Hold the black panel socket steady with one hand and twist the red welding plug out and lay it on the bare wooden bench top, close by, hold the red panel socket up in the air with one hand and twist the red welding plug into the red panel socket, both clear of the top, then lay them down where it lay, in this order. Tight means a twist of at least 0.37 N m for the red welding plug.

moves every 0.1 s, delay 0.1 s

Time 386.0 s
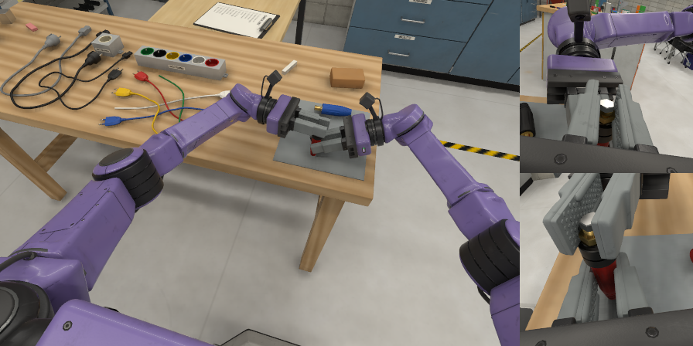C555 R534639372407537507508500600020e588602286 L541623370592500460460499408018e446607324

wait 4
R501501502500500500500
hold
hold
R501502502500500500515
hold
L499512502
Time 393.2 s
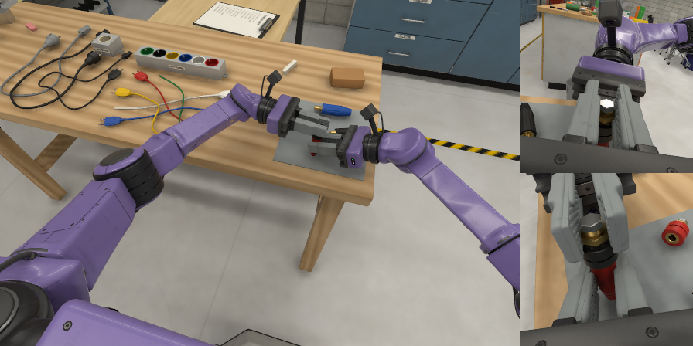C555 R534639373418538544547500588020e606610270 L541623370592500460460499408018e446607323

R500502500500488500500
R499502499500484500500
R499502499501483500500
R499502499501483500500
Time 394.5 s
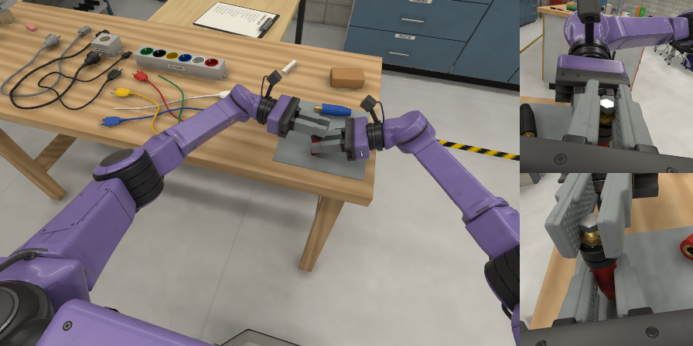C555 R534639372409538519520500598020e596606280 L541623370592499460460499408018e445607323

R499502499500489500500
R499502499500488500500
R499502499500491500500
hold
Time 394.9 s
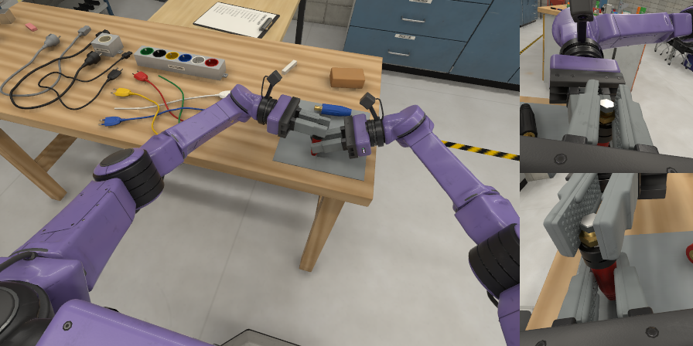C555 R534639372408538509510500600020e590603284 L541623370592499460460499408018e445607323

hold
hold
hold
hold
R500502500500500500519
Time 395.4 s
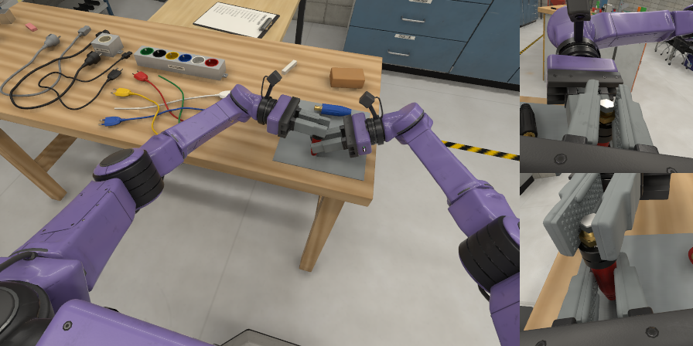C555 R534639372408538506507500600020e587601287 L541623370592499460460499408018e445607323

R502501501500501500500 L499500501
R508496501 L500492500
R517490500501501500500 L499481500500500501500
R525481494502500499500 L495468499498499502500
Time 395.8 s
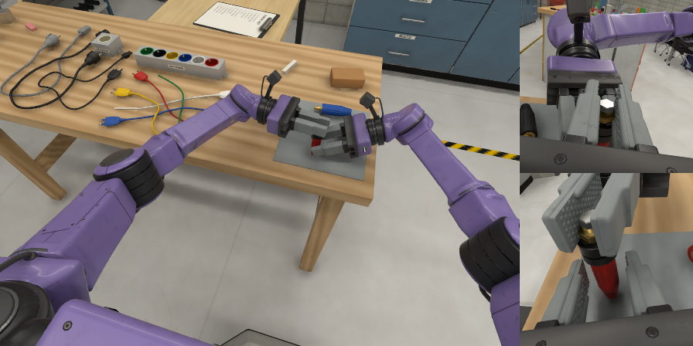C555 R534640372408538507508501600039e587601286 L541623370592499460460499408018e445607323

R530474488506500496500 L490462498494497503500
R525471481516498489500 L489468498487491507500
R516471476527497482500 L490479500480486512500
R505471470535496477500 L492489501474482515500
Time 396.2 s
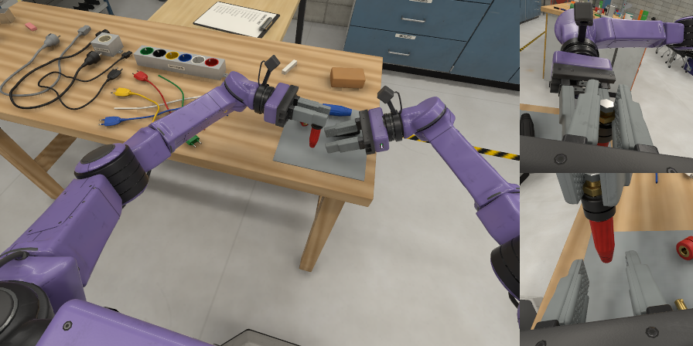C555 R542633369409541509508494600039e598600281 L539613370593501463463493407018e437605323

R499468466539496475500 L491494502472481516500
R495466463540496475500 L490497502471480517500
R493466464541495475500 L489498501471480517500
R490471467541495474500 L487498501470480517500
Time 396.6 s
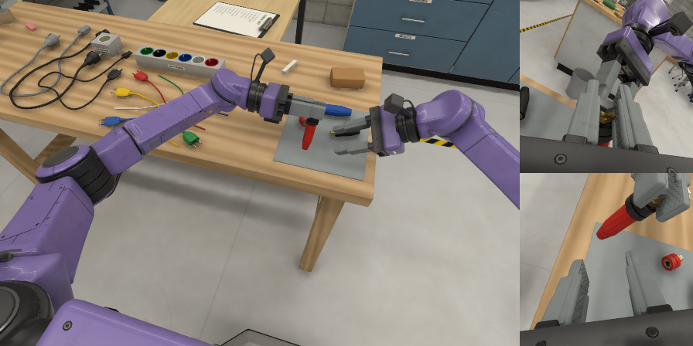C555 R544624360422557526498456590039e616596267 L536611370598510480486462409018e424603321

R488476472540495474500 L486499500470480517500
R486481478540495474500 L485499500470480518500
R485484482540495474500e512492481 L484500500470480518500
R484487485540495474500 L484500500470480518500
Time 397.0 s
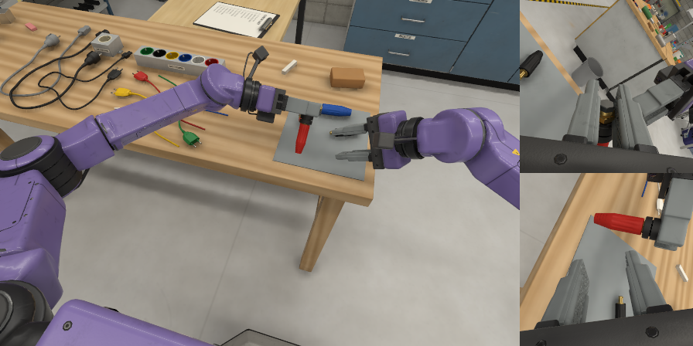C555 R541615350440560553473423557039e626589255 L532611371596527498517432429018e412592320

R483487486541495474500 L483500499470480518500
R482487487541495474500 L483500499471480518500
R482487487541496474500e500512496 L482500499471479518500
R481486486541496474500e497519498 L483500498471479518500
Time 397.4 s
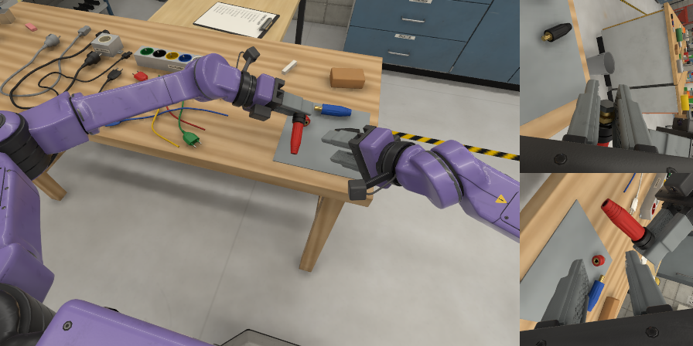C555 R535612346452548574447417519039e627590253 L526611370589546506544420459018e408579320

R481485486542496474500e495523499 L483499497470479518500
R481484486542496474500e494525499 L482499497470480519500
R482484487542496474500e493526499 L482499496470480519500
R483486490541496474500e492526499 L482499496470480519500e513468501
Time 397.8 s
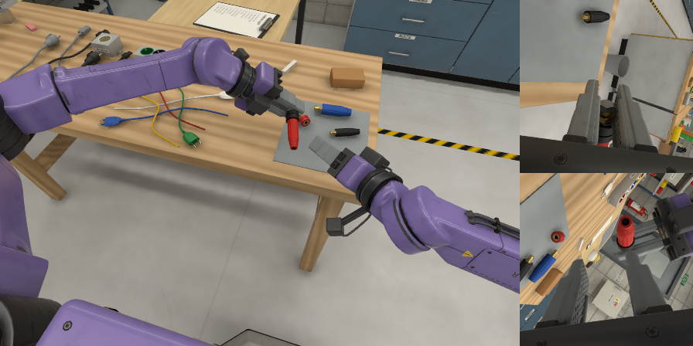C555 R530608342459527587428432487039e626595252 L522611370578562507562422492018e409570320

R484487494539496475500e491525500 L482499495470480518500
R481490503529498482500 L483498494470480518500
R478493512 L483497494471480518500
R479495518 L483497494471480518500
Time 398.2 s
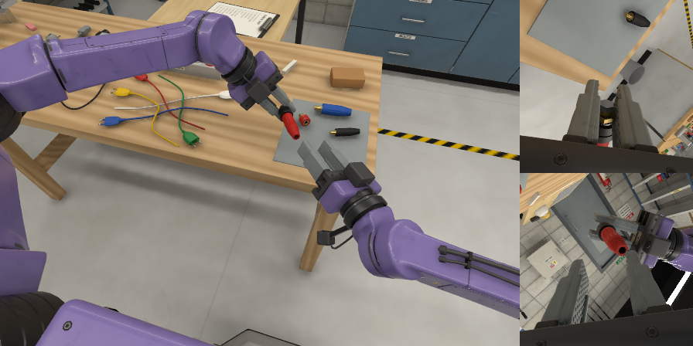C555 R525604340458501591415465462039e623602253 L516610368564577500574439530018e412561320

R485498519 L484497494472481517500
R492499513 L488498495480487512500
L494497496488493507500
hold
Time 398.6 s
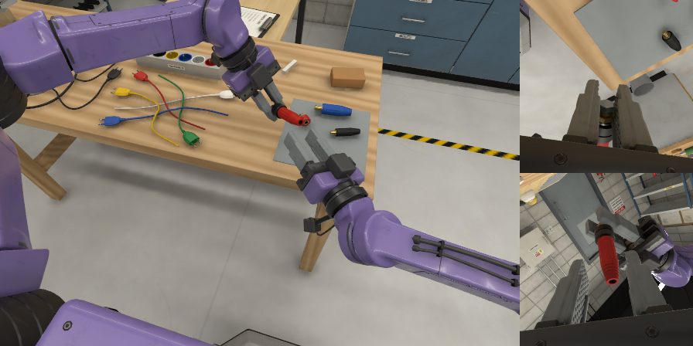C555 R519603345458497591414470459039e618604259 L511610367550586488573466559018e418556321

L500499499498499501500
hold
L500500500
hold
R500500500
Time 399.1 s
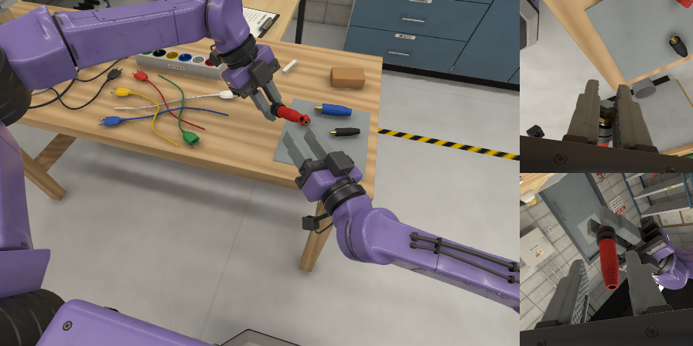C555 R519602346458497591414470459039e618604260 L510610366548587485573471562018e419555321

R498500504
R495499511
R492498518
R490498523
R490498524
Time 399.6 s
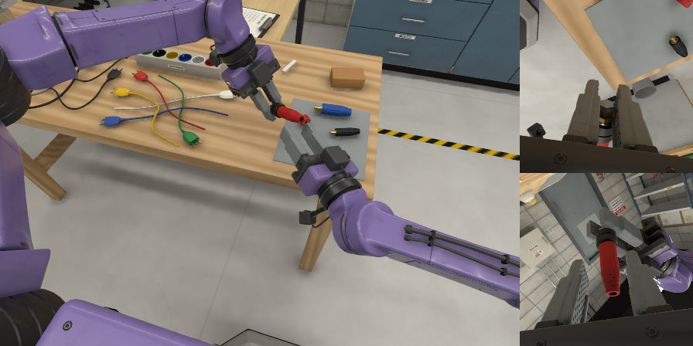C555 R518602350458497591414470459039e616604262 L510609366548587485573471562018e419555322

R491498520
R494498514
hold
hold
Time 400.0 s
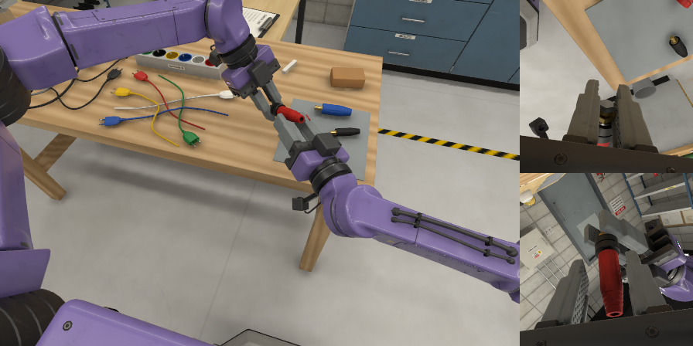C555 R515602356458497591414470459039e613604267 L510610366548587485573471562018e419555321

hold
R500500500
R500500500500500500460
hold
hold
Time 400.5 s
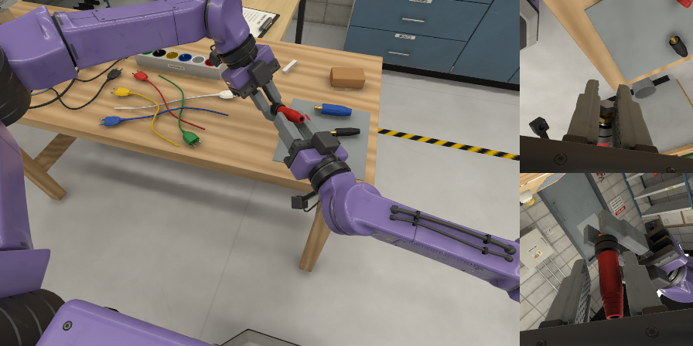C555 R515602356458497591414470459021e612603268 L510609366548587485572471562018e419555321

hold
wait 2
L500499499500500500528
hold
hold
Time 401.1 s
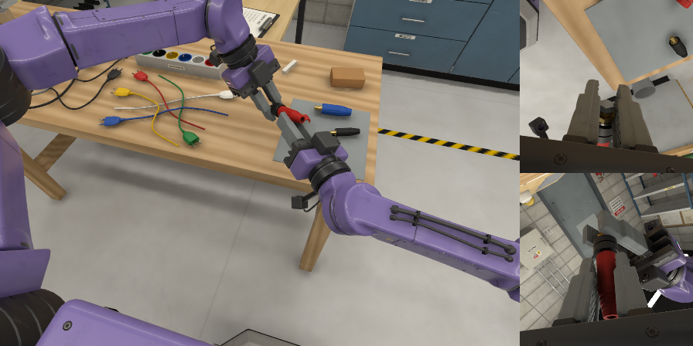C555 R515602356458497591414470459020e612603268 L510610366548587485572471563025e419555321

L500500500
R499499500502498498500e501503497 L500500500501500501500
R500500500505496494500 L500500499501501503500
R501500500510492486500 L501498498502501506500
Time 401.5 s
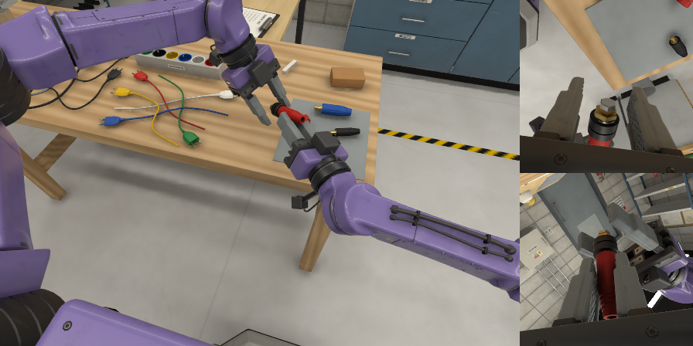C555 R515602356458497591414470459020e612603268 L510609366548587485572471563046e419555321

R502499500515488477500 L501497496503501509500
R502499500521483468500 L502495495505501513500
R502499501526479460500 L501494494506501516500
R502500501528477456500 L502493493507501517500
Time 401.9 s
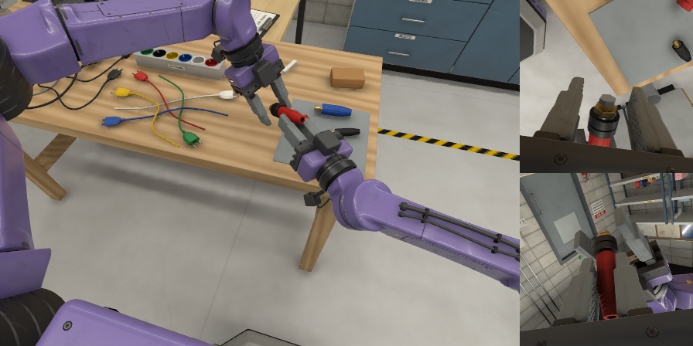C555 R515602356447494585415495447020e615601266 L510609365540591487575475561046e422552321

R502499501529476455500 L501493493507501518500
R502500501527477457500 L501493493507502517500
R502500501524480462500 L501493495506501515500
R502500501519484469500 L501494496505501512500
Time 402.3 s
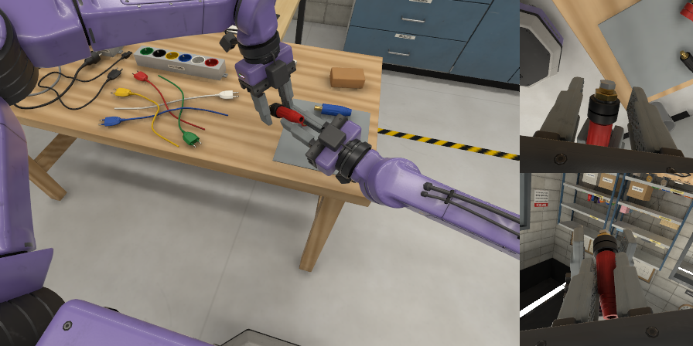C555 R515601357426501568441548435020e619593265 L511607363522597494580485558046e429545320

R502500501515488477500 L500496497504501509500
R501499501509492485500
R500499500505496492500
L500499499
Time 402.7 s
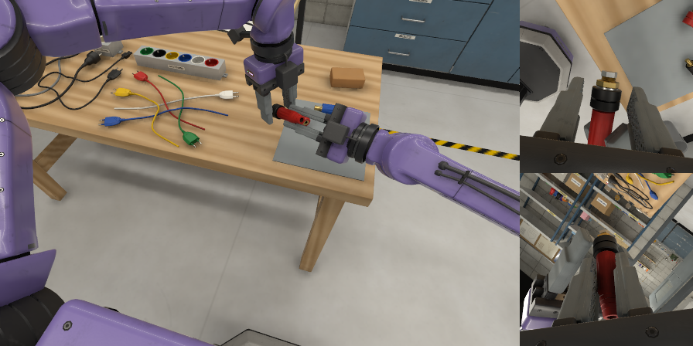C555 R516602357419512557469573440020e619591265 L511605362511599498582492557046e434541319

L500499500500500501500
hold
L500500500
hold
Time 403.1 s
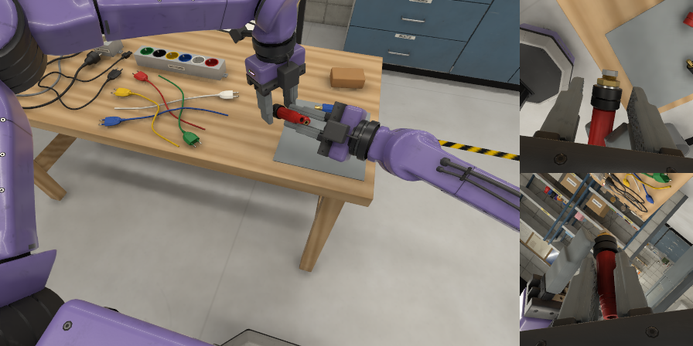C555 R516601357418514556472575441020e619590266 L511605362510599499582492557046e435541319

hold
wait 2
L500501499
hold
hold
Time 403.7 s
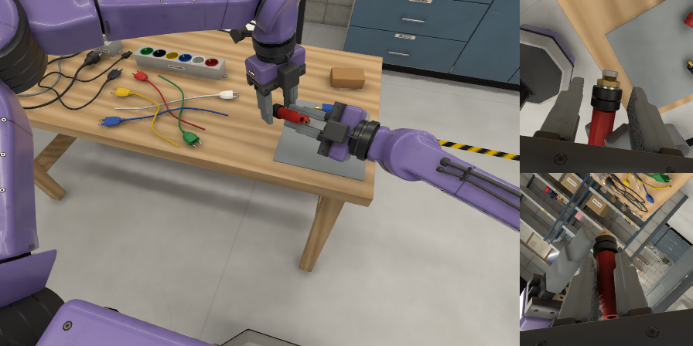C555 R516601357418514556472575441020e619590266 L511606362510599499582493557046e435541319

hold
L499499501499499500500
L499498502498498499460
L499498502498498499460
L499499501499499499465
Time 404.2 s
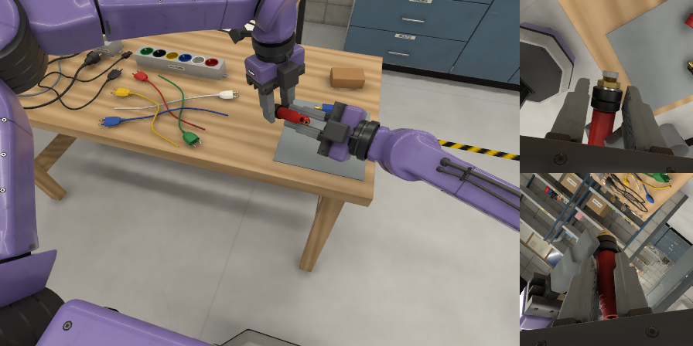C555 R516601357418514556472575441020e619590266 L511605362510599498581493558027e435541319

hold
hold
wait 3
R501499498502498498500
R502499497504497495500
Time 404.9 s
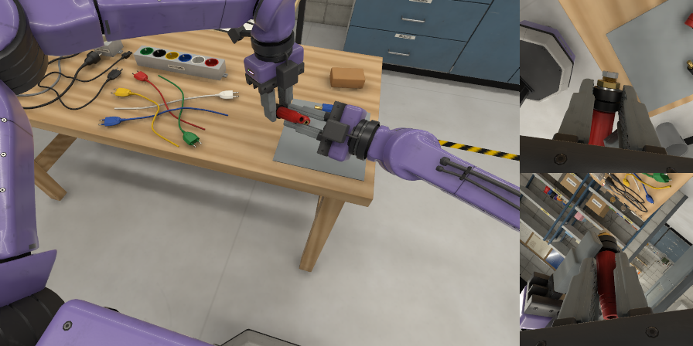C555 R516601357418514556472575440020e619590266 L511605362511599497581493558027e434541319

R502498497506495492500
R502498498508494490500
R501499498508494489500
R501499498508494489500e500493502 L499500502
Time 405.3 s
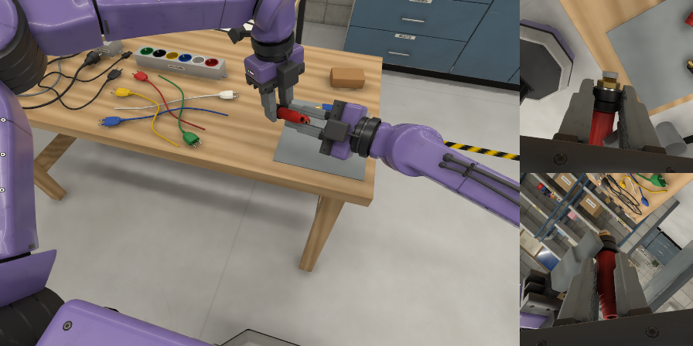C555 R516601357417518553482581444020e618589266 L511605362511599497581493558027e434541319

R501499498508494489500
R501499498508494489500
R501499498508493489500
R501499498507493489500
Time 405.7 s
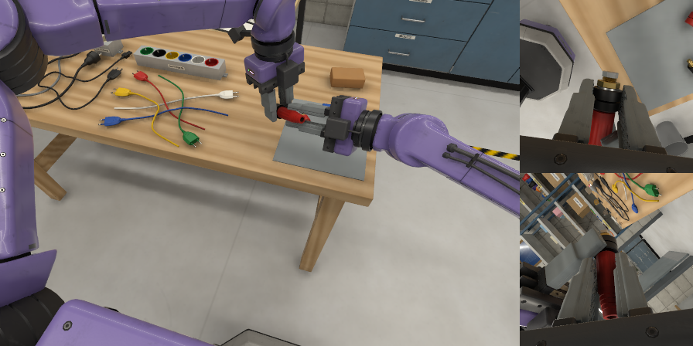C555 R516601357416524549495586450020e618587268 L511605362511599497581493558027e434541319

R501499498507493489500
R501499498507494489500
R501499498508494489500
R501499498508494489500
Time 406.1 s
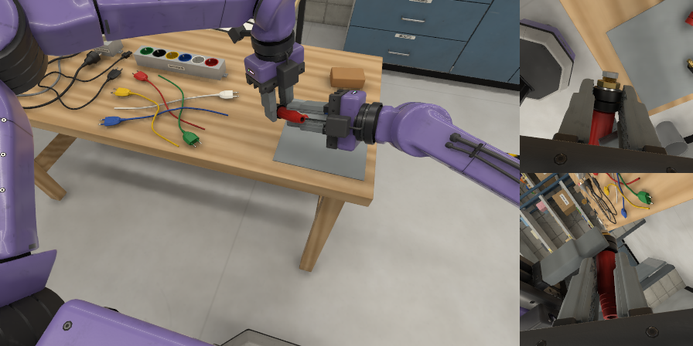C555 R516600357416529546507589456020e617585268 L511605362511599497581493558027e434541319

R501499498508493489500
R501499498507493489500
R501499498507493489500
R501499498507494489500
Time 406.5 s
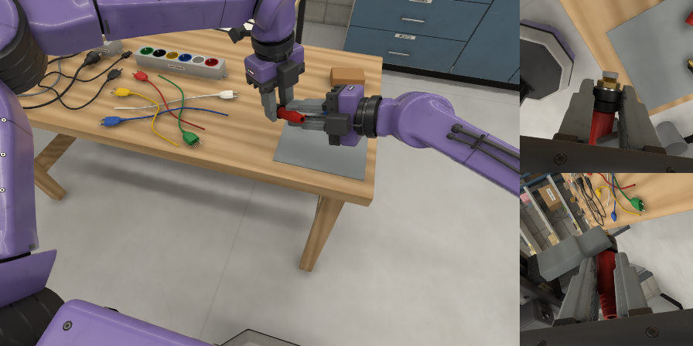C555 R516600357417535543520591464020e617583270 L511605362511599497581493558027e434541319

R500499498507494489500
R500499498507494489500
R500499498508493489500
R501499498508493489500
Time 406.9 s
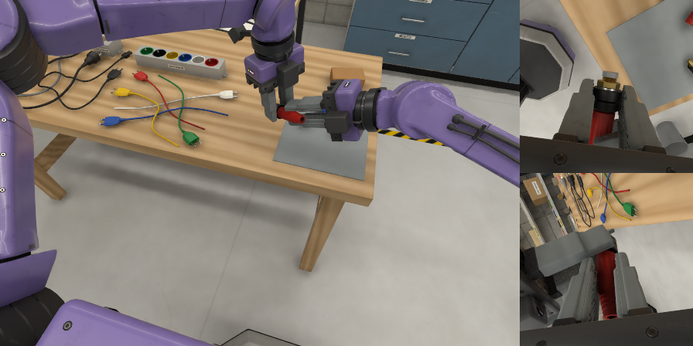C555 R516600357419542541533590473020e615580271 L511605362511599497581493558027e434541319

R501500498507493489500
R501499498507493488500
R500499498507494489500
R500499498507494489500
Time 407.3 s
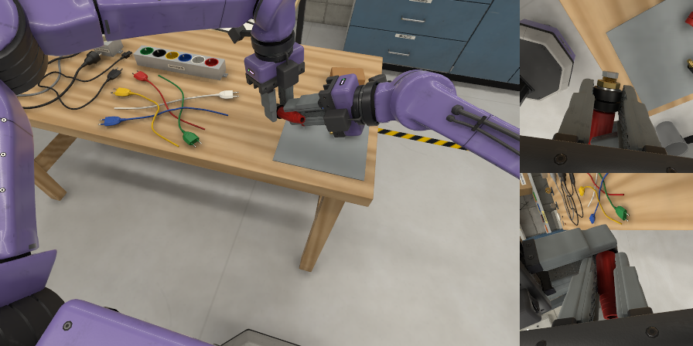C555 R516600357422548540545588483020e614578273 L511605362511599497581493558027e434541319

R501500498505495492500
R501500498
hold
hold
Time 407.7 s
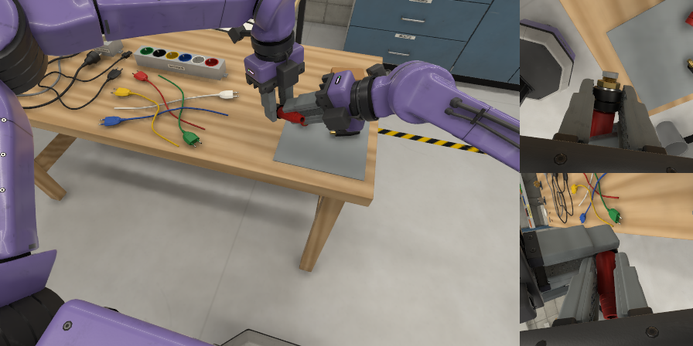C555 R516600357425553539554584491020e613576274 L511605362511599497581493558027e435541319

hold
R501500498502498496500
R501500498504496493500
R500499498506495491500
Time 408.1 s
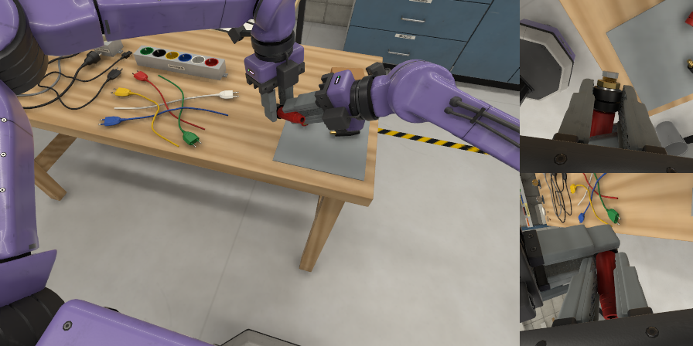C555 R516600357425554539555583492020e613576274 L511605362511599497581493558027e434541319

R500500498506494490500
R500500498506494489500
R501500498506494489500
R501499498506494489500
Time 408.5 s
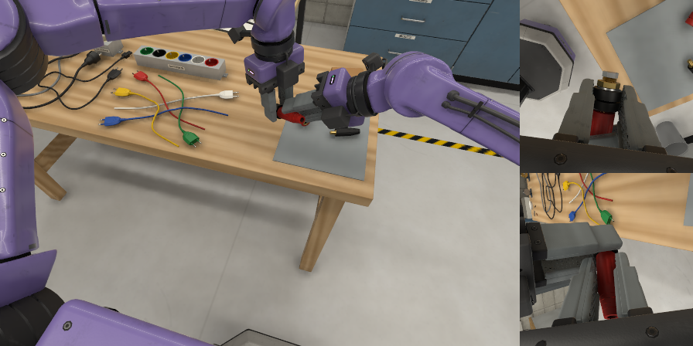C555 R515599357429559539565576502020e612573275 L511605362511599497581493558027e434541319

R501500498507494489500
R501500498507494489500e496494503
R500500498507494489500
R500500498506494489500
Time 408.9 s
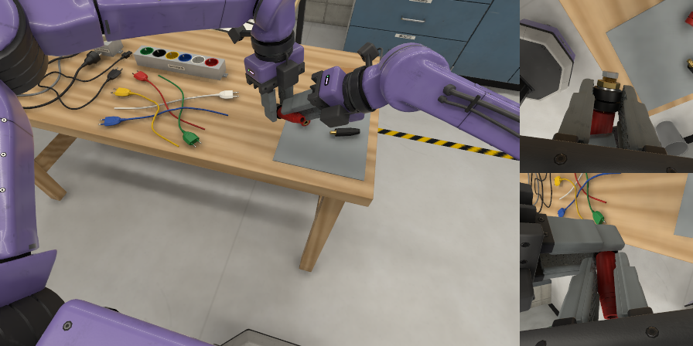C555 R515599357433563539572569511020e611571276 L511605362511599497581493558027e434541319

R501500498506494489500
R501500498506494489500
R501500498506494489500
R501500498507494488500
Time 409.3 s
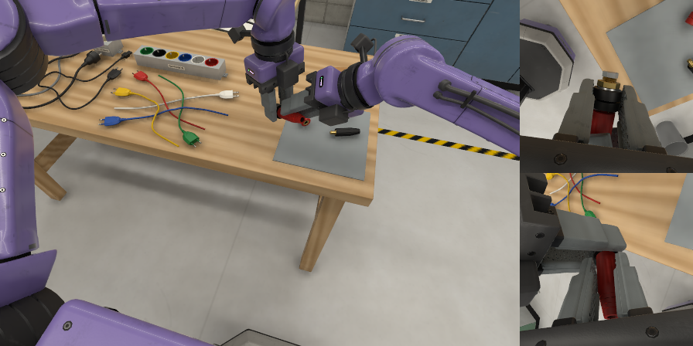C555 R515599357438568540578559520020e609569277 L511605362511599497581493558027e434541319

R501500498507494488500
R501500498506494488500
R501500498506494489500
R501500498506494489500e495494503
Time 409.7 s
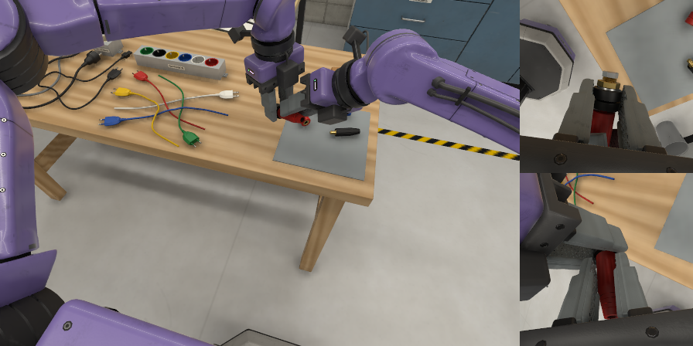C555 R515599357444572542583548530020e608566277 L511605362511599497581493558027e434541319

R501500498506495489500
R501500498504496492500
hold
R501501498
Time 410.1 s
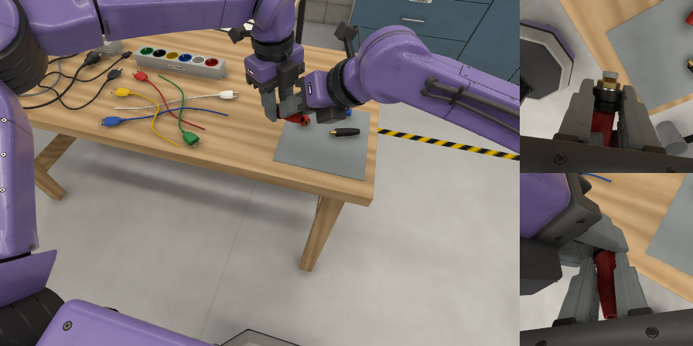C555 R515599357449574544585537537020e606564278 L511605362511599497581493558027e434541319

hold
hold
R500502499495503505500
R500502499491506511500
R500502499488508516500
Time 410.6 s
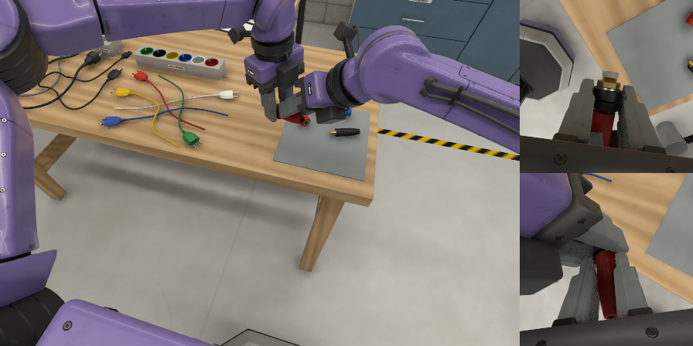C555 R515599357448574543585539536020e606564278 L511605362511599497581493558027e435541319

R500502499488509516510
R500502499491506512509
hold
hold
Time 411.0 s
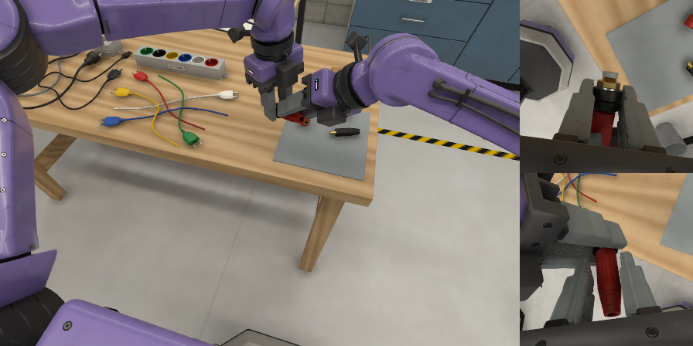C555 R515600357440569539580556524029e608567277 L511605362511599497581493558027e434541319

R501500500498502502504
R502499498494505509500e505508497
R503499497487510518500
R503499496479517531500
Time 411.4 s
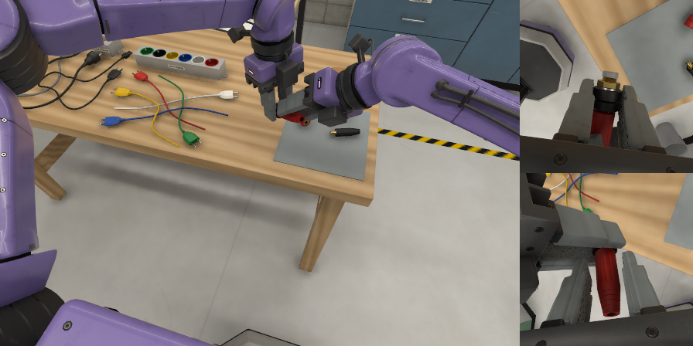C555 R515600357437568539577561519033e609568277 L511605362511599497581493558027e435541319

R502500498473522541500
R502501499469526547500e519537482
R502501500467527550500
R502502500466528551500
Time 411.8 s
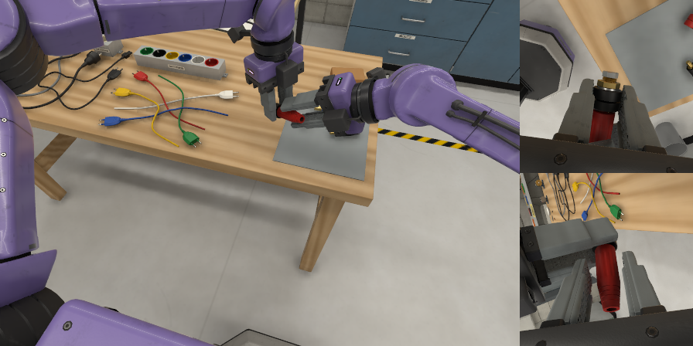C555 R515600356421548539545588482033e614576273 L511605362511599497581493558027e434541319

R501502499466528551500
R500502499466528551500
R500502498466528551500
R500502498466528552500
